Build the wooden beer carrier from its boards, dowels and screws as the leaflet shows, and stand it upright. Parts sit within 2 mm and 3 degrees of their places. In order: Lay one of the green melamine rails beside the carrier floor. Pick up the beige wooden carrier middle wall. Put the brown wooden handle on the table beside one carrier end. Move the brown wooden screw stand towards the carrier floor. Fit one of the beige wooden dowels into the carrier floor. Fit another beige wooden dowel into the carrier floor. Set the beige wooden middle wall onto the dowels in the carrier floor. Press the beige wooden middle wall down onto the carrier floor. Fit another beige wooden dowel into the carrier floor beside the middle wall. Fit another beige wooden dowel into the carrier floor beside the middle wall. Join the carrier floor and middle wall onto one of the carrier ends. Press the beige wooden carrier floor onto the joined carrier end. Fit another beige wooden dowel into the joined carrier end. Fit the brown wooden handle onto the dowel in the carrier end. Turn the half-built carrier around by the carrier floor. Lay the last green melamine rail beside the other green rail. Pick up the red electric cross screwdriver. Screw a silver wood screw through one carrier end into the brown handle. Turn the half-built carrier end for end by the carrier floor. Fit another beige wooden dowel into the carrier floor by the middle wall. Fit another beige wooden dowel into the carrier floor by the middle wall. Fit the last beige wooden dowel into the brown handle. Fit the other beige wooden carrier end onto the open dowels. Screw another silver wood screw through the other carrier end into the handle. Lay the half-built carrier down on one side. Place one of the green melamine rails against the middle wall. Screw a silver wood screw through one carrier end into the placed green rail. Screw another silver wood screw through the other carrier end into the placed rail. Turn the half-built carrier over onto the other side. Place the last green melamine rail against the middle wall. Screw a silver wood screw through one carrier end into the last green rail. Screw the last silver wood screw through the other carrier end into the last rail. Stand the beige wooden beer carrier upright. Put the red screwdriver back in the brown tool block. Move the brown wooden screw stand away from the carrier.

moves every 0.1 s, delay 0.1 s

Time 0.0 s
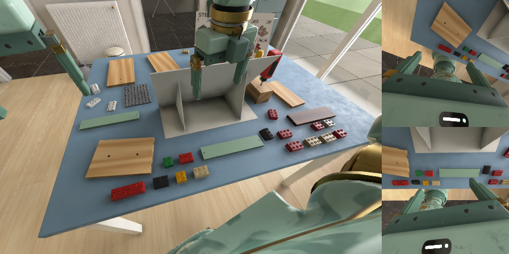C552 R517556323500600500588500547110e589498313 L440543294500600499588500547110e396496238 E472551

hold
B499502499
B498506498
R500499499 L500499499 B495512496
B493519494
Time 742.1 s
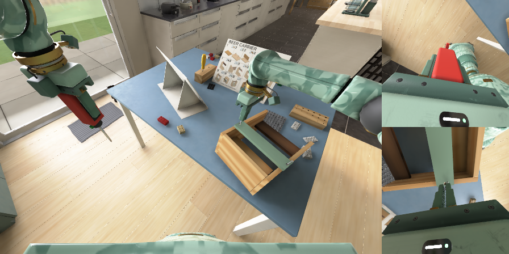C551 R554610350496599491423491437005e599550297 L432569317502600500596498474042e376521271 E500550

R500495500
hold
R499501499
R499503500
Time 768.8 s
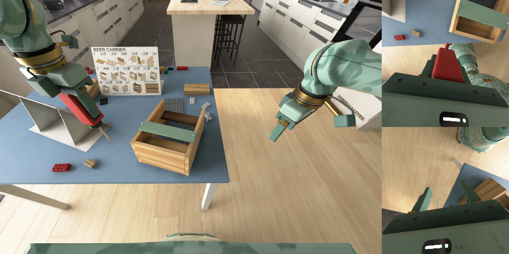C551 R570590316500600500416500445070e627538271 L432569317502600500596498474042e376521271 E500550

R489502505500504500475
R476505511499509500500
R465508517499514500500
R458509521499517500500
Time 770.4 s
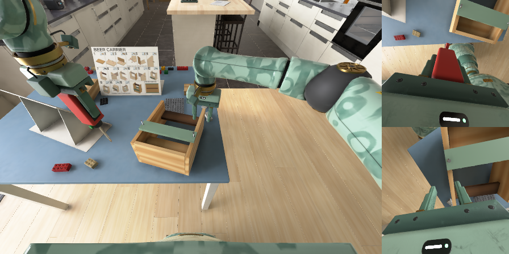C551 R508607346498600493403500526045e566545307 L432569317502600500596498474042e376521271 E500550

R500515499
R501505499
hold
R500500500
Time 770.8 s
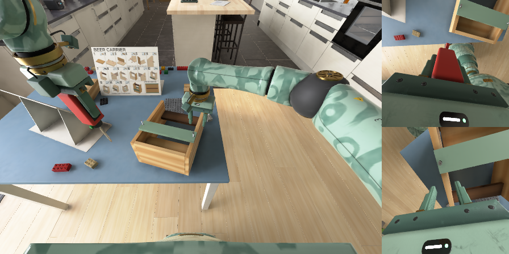C551 R507613347499600493404500527045e565547307 L432569317502600500596498474042e376521271 E500550

hold
R500501499
R500510498
R499519497
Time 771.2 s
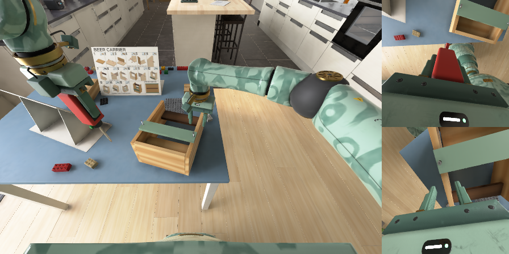C551 R507613347498600493404500527045e565547307 L432569317502600500596498474042e376521271 E500550

R499522498
R500520498
R500519498
R500519498
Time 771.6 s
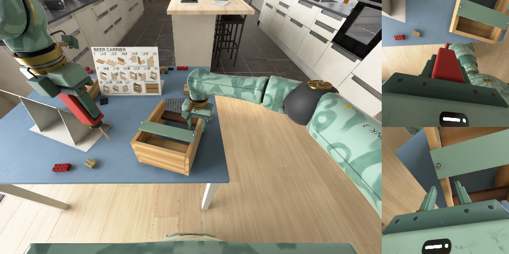C551 R507622346498600493404500527045e564552306 L432569317502600500596498474042e376521271 E500550

R500519498
R500518498
R499517498
R500516499
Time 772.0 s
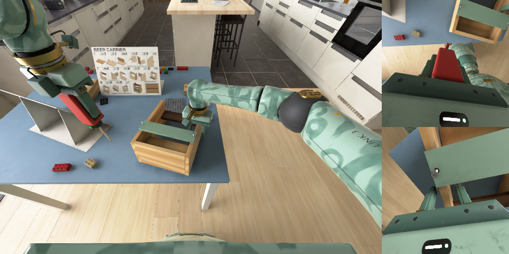C551 R506631345498600493404500527045e562558305 L432569317502600500596498474042e376521271 E500550

R500510499
hold
hold
hold
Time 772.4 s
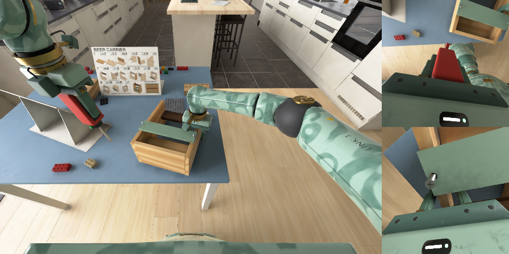C551 R506634345498600493404500527045e562560305 L432569317502600500596498474042e376521271 E500550

hold
hold
R501499499
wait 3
R500499500500500500460
R500499500500500500460
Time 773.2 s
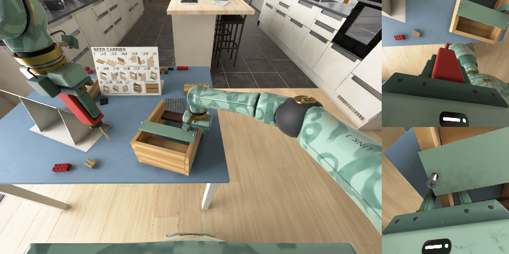C551 R506634345498600493404500527045e562560305 L432569317502600500596498474042e376521271 E500550

R500499499500500500464
hold
hold
hold
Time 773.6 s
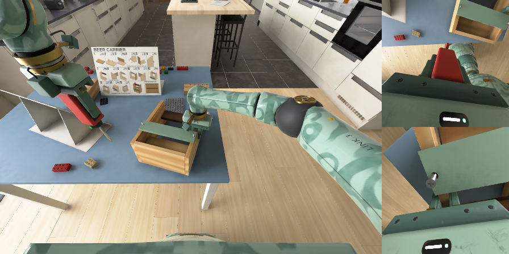C551 R506634345498600493404500528015e562560305 L432569317502600500596498474042e376521271 E500550

hold
hold
L506497510500502500500
L512495522500505500500
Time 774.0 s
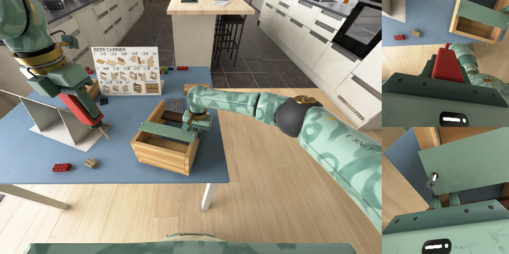C551 R506634345498600494404500528015e562560305 L432569317502600500596498474042e376521271 E500550

L518494533500508501500
L521494539501510501500
L523493543501511501500
L523494543501510500500
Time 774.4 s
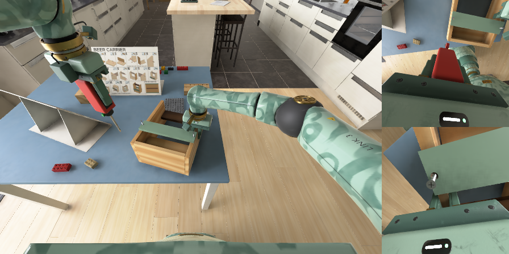C551 R506634345498600493404500528015e562560305 L440568332501600499593499462042e389519285 E500550

L521500540502509500500
L518508535502508500500
L511516521501506500500
L505520508
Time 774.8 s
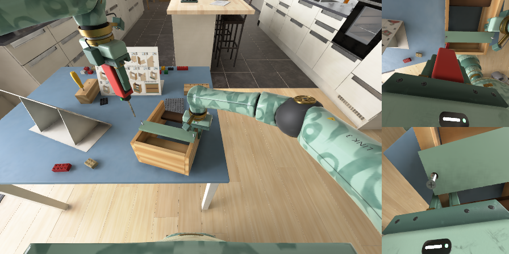C551 R506634345498600493404500528015e562560305 L447569346501600500588499452042e398521293 E500550

L500514501
hold
hold
hold
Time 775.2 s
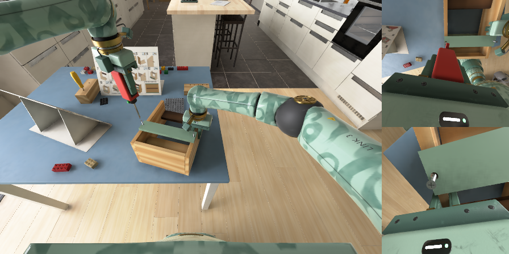C551 R506634345498600494404500528015e562560305 L448575349501600500586499450042e400524295 E500550

hold
L501501500499500501500
L501503502498500501500
L501505503497500501500
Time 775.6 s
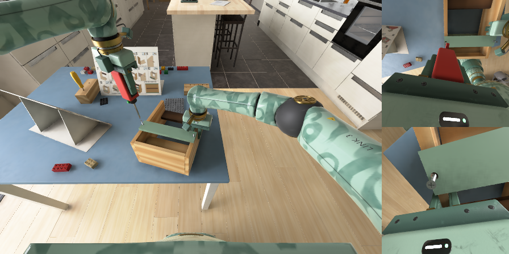C551 R506634345498600494404500528015e562560305 L449575349500600499586499450042e401525296 E500550

L501505503497500501500
L501504501
L501503500
L500502499
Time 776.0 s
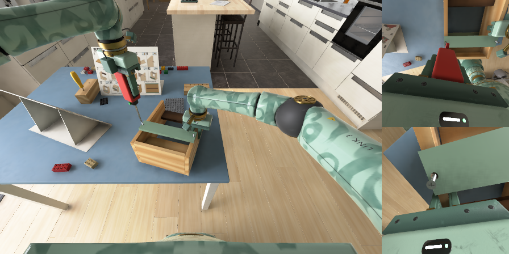C551 R506634345498600493404500528015e562560305 L449578350499600496586499450042e403525297 E500550

L500502499
L501503499
L501504499
L502505499
